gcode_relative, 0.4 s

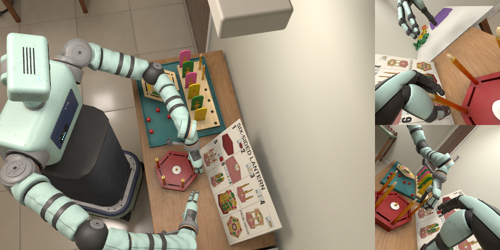R 584 -162 200, -3 32 -95, 7 94 32, 81, tips 13 -10 103, 18 89 104, 3 90 105. L 566 10 123, 1 0 -100, -64 77 -1, 20, tips 13 -23 105, 20 -56 106, 5 -56 105. Base. Camera 601 -368 1439, -7 38 -92, 97 23 2

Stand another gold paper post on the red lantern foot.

T2 G91 G1 X-1.9 Y10.9 Z54.1 A-0.2 B0.1 C0.3 S22.9
